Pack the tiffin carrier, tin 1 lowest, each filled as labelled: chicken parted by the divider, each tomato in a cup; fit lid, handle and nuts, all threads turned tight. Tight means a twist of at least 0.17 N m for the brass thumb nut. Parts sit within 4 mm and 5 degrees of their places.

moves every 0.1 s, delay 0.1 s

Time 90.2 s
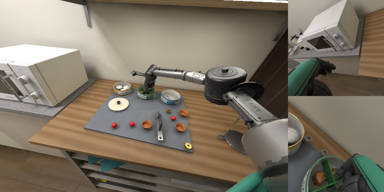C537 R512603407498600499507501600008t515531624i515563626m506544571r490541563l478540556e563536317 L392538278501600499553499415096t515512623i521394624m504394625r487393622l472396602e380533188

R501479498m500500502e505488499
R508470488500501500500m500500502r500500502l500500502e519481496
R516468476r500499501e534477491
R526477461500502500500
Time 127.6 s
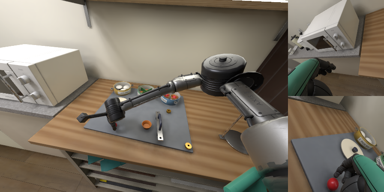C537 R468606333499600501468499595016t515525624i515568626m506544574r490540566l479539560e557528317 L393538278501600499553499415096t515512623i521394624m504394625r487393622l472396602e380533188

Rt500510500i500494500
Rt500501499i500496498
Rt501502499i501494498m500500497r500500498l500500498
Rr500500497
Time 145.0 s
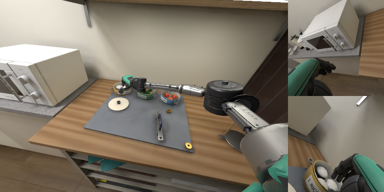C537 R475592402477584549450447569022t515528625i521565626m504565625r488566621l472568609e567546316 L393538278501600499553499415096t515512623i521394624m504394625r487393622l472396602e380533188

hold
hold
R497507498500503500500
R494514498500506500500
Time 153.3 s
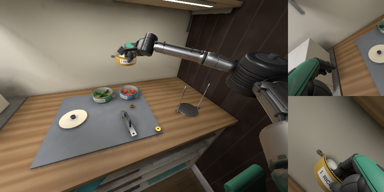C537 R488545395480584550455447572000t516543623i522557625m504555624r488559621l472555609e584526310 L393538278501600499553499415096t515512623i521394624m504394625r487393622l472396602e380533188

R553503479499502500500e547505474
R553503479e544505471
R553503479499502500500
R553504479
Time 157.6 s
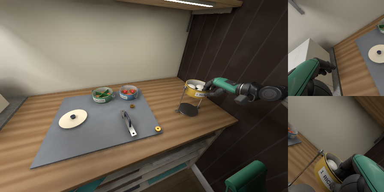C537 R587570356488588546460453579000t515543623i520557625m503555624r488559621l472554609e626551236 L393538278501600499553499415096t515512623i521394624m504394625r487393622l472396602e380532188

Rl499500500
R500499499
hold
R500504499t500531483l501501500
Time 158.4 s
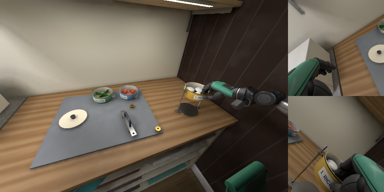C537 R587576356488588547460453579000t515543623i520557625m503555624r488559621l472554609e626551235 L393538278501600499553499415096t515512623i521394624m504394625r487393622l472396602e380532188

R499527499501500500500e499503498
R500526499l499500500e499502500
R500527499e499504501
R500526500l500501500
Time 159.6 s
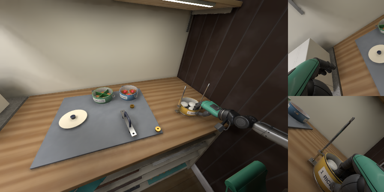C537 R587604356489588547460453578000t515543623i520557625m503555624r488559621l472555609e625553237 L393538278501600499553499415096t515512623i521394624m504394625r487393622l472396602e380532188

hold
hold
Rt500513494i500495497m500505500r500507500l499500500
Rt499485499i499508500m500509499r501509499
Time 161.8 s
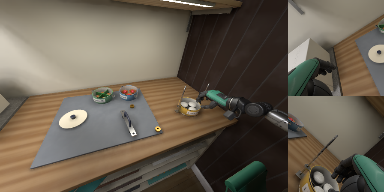C537 R587583356488588547460453579021t514529624i521565625m504564625r488565621l471555609e625553235 L393538278501600499553499415096t515512623i521394624m504394625r487393622l472396602e380533188

R475441503e504492516
R456459506500501500500e504490527
R440480508501502500500e503489536
R430494509501502500500e500488546
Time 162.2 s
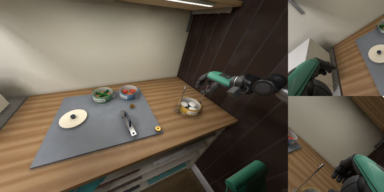C537 R575562358489588547461453579021t514529624i521565625m504565625r488565621l471555609e626550241 L393538278501600499553499415096t515512623i521394624m504394625r487393622l472396602e380533189

R427501509501502501500e496486554
R427498510501502501500e491482560
R427500509501502501500
R427498509501502500500
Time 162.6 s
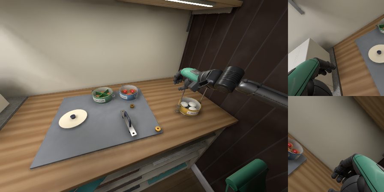C537 R546561362490587548463451579021t514529624i521565625m504565625r488565621l471555609e625544261 L393538278501600499553499415096t515512623i521394624m504394625r487393622l472396602e380533188

R428500508501503501500
R427499509
R427499509501502501500e449472562
R427500509501502500500e439476556
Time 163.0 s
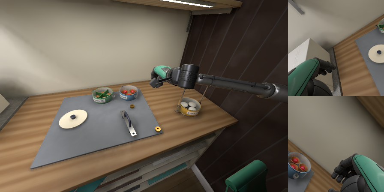C537 R517561366490586550466450580021t514529624i521565625m504565625r488565621l471555609e612533288 L392538278501600499553499415096t515512623i521394624m504394625r487393622l472396602e380533188

R427502509502502500500e434480549
R427509508501502500500e430489542
R429516508501502501500e429496534 Le500500500
R432525508501502501500e430504526
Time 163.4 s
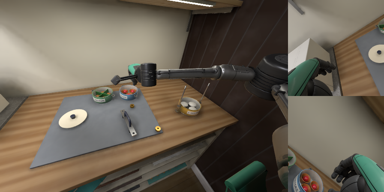C537 R484564370491586551470449581021t514529624i521565625m504565625r488565621l471555609e580524311 L393537278501600499553499415096t515512623i521394624m504394625r487393622l472396602e380532188

R435530508e430512519
R439538507501501500500e431520513
R440542507501502500500e433524506
R444541507501502501500e436525500
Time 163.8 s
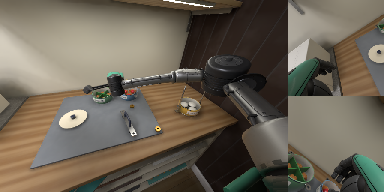C537 R461576373492585552471448581021t514529624i521565625m504565625r488565621l471555609e559528317 L392538278501600499553499415096t515512623i521394624m504394625r487393622l472396602e380532188

R448538507e441525494
R459531505501501500500
R470522504501501500500
R484514502
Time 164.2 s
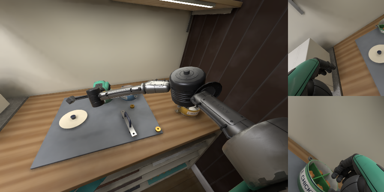C537 R441591375493585553474448581021t514529624i521565625m504565625r488565621l471555609e532539314 L393538278501600499553499415096t515512623i521394624m504394625r487393622l472396602e380532188

R494507502
hold
R501500501
hold
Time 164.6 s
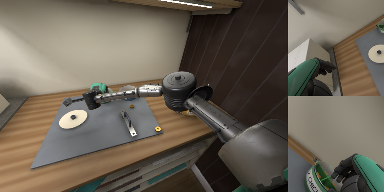C537 R439593375493585553474448581021t514529624i521565625m504565625r488565621l471555609e530541313 L392538278501600499553499415096t515512623i521394624m504394625r487393622l472396602e380532188

R501501500t501499501l501510501
R501507500
R501514501l501509500
R500519501l501506500
R500519501
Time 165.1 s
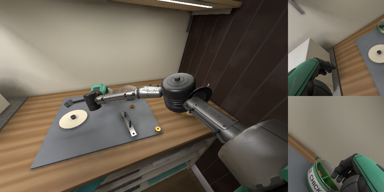C537 R440597376494585553474448581022t515528625i521565625m504565625r488565621l472564609e529544313 L392538278501600499553499415096t515512623i521394624m504394625r487393622l472396602e380532188

R500516500500500501500
R500511500
R500506499e498500499
hold
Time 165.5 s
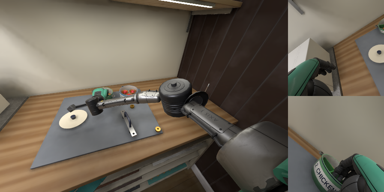C537 R439603376493585553474448581022t515528625i521565625m504565625r488565621l472568609e528547312 L392538278501600499553499415096t515512623i521394624m504394625r487393622l472396602e380532188

R500499500
hold
hold
Rt500508500i500497501m500495500r500495500l500494500
hold
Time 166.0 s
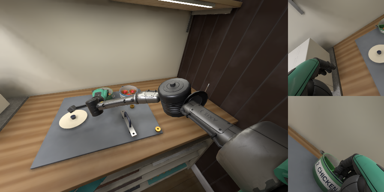C537 R439603376493585553474447581020t515529625i521565625m504564626r488565621l472567610e528546312 L392538278501600499553499415096t515512623i521394624m504394625r487393622l472396602e380532188

Rt500508499i500496500m500494500l500494500
Rt500507500i500493500m500494500r500495500l500494500
Rt500506500m500494500r500495500l500494500
Rt500505500i500494500m500494500r500499500l500494500
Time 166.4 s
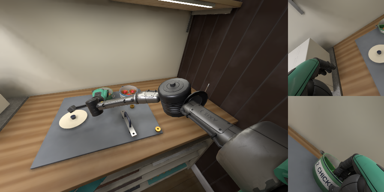C537 R439603376493585553474447581006t515537625i521559626m504557626r487560622l472559610e528546312 L392538278501600499553499415096t515512623i521394624m504394625r487393622l472396602e380532188

Rt500500499m500494499r500501499l501495500
Rt502519493i499490496m501496498r500496499l501496500
Rt504534483i499482492m501493495r501495498
Rt506544474i499478489m501491494r501494498
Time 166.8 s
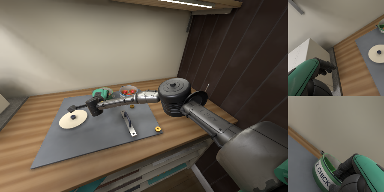C537 R439603376493585552474448581000t515540625i521555625m504553625r487559622l473553610e528546312 L392538278501600499553499415096t515512623i521394624m504394625r487393622l472396602e380532188

Rt506542475m501490494r501493497
Rr500494498
Rt505539476i500478489
Rm500489494
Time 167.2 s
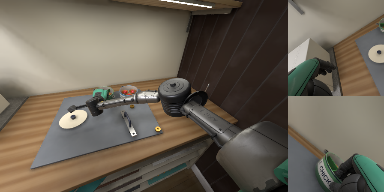C537 R439603376493585552474448581000t516543624i519556625m505553625r488558621l473552609e528546312 L392538278501600499553499415096t515512623i521394624m504394625r487393622l472396602e380532188

hold
R500498500
R500491500
R500481500
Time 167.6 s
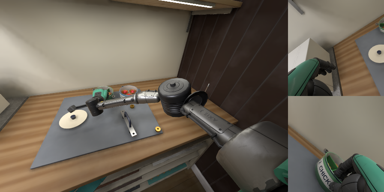C537 R439603376493585552474448581000t516542624i521556625m505553625r487558621l473552610e528546312 L392538278501600499553499415096t515512623i521394624m504394625r487393622l472396602e380532188

R501468500
R501461499
R500462499e505480503
R500471499
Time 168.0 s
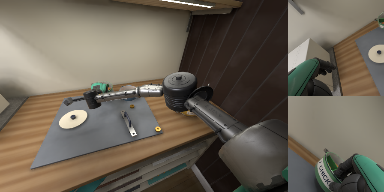C537 R439591375493585552474448581000t516542624i521556625m505553625r487557621l473552610e530541313 L392538278501600499553499415096t515512623i521394624m504394625r487393622l472396602e380532188

R500484499
hold
hold
hold
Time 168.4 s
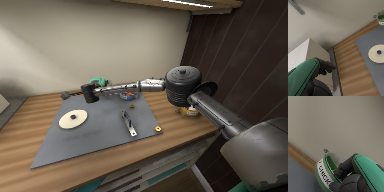C537 R440585375493585552474448581000t516542624i521556625m505553625r487557621l473552610e532537314 L393538278501600499553499415096t515512623i521394624m504394625r487393622l472396602e380532188

R510492499501499500500
R520484498501497500500t503538477r501495498
R534474497500495500500
R543470496500494499500e551478507
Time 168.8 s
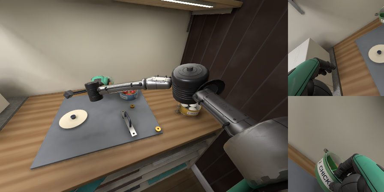C537 R444582375491585552472448580000t516542624i521556625m505553625r488557621l473552610e536535315 L393538278501600499553499415096t515512623i521394624m504394625r487393622l472396602e380532188

R549465496500494499500e558477503
R549465495499494499500e560477497
R549464495499493499500
R549465495499493499500
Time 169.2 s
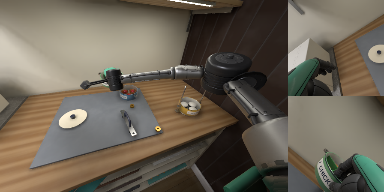C537 R465567373487585551464449578000t516542624i521556625m505553625r488557621l473552610e564525316 L393538278501600499553499415096t515512623i521394624m504394625r487393622l472396602e380532188

R552469495499493499500
R553471495499493499500e559493478 Le500501500
R555476495500493499500e558497472
R557481495500493500500
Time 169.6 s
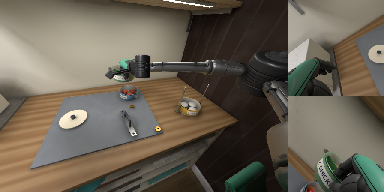C537 R485556371484586548456450574000t516542624i521556625m505553625r488557621l473552610e587522308 L392538278501600499553499415096t515512623i521394624m504394625r487393622l472396602e380532188

R559487495499493500500
R560492495499493499500
R560496495499493499500
R559498495499493499500
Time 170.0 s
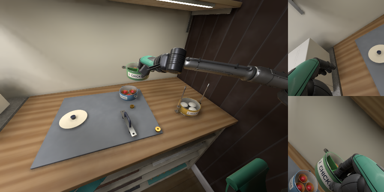C537 R506553370481587546449451571000t516542624i521556625m505553625r488557621l473552610e603526297 L392538278501600499553499415096t515512623i521394624m504394625r487393622l472396602e380533188

R559499494499493500500
R560499494500493500500
R560499495500493499500
R560499495499493499500e517523460
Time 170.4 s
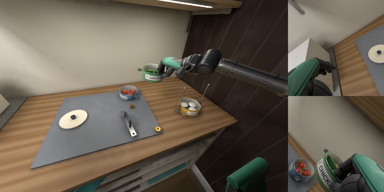C537 R530553367477587543442452566000t516542624i521556625m505553625r488557621l473552610e618535280 L392538278501600499553499415096t515512623i521394624m504394625r487393622l472396602e380533188

R559499495499493499500e513524464
R560499495499493500500
R560498496499493500500
R560499495499494499500
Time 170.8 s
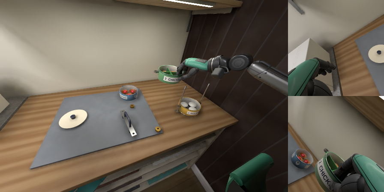C537 R553553365475588540436454561000t516542624i521556625m505553625r488557621l473552610e624544265 L393538278501600499553499415096t515512623i521394624m504394625r487393622l472396602e380532188

R559499495499493499500
R559499495499493499500
R558499496499493500500e500509493
R555499496500494500500e499508498
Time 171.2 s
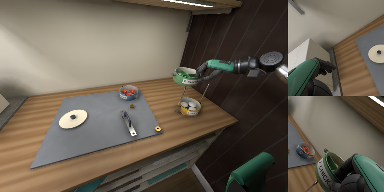C537 R580553362472589535429456555000t516542624i521556625m505553625r488557621l473552610e625549257 L393538278501600499553499415096t515512623i521394624m504394625r487393622l472396602e380532188

R544499496500495499500e499504502
R532499497500496499500
R517499498t502538478r500496499
hold
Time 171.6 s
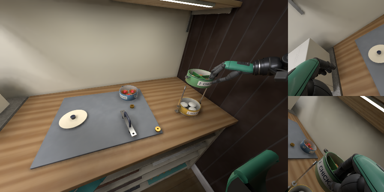C537 R593554361470589534426456551000t516542624i521556625m505553625r488557621l473552609e625550258 L392538278501600499553499415096t515512623i521394624m504394625r487393622l472396602e380532188

hold
hold
hold
R500505499499501500500
R500511498
